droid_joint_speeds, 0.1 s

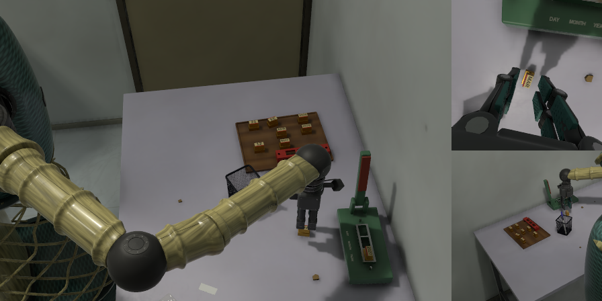R joints 91 65 81 88 -89 -80 51, 775 -520 75, 1 1 -100, -47 -88 -2, 34. Torso joints 585. Base. Camera 334 -1285 1340, 19 63 -75, 94 -34 -5

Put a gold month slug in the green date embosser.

[0.00, 0.01, -0.03, 0.01, 0.00, 0.03, 0.00, 0.69, -0.002, 0.000, 0.000, 0.00]
